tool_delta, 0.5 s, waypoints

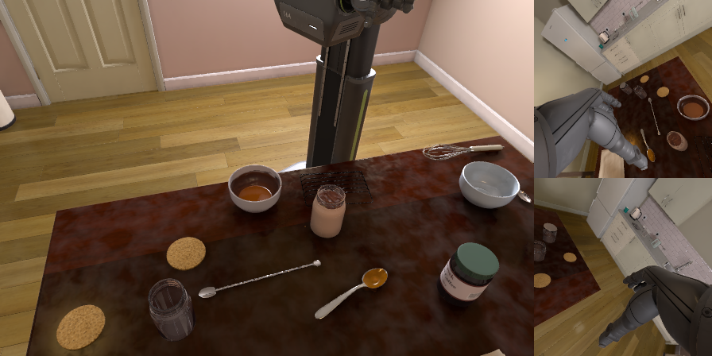R -250 190 808, 0 100 0, -80 0 -61, 81, tips 13 -10 103, 18 89 104, 3 90 105, -11 90 102, -24 88 86. L 197 214 605, -1 100 2, 77 0 63, 61, tips 13 11 103, 13 -89 104, 5 -37 63, -9 -33 57, -17 -32 52. Camera 743, 0 69 72, 100 -1 0

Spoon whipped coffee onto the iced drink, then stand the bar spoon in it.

R501500500500500500500 L414509604490530447501t500500500i501500500m500500500r500499498l500499498
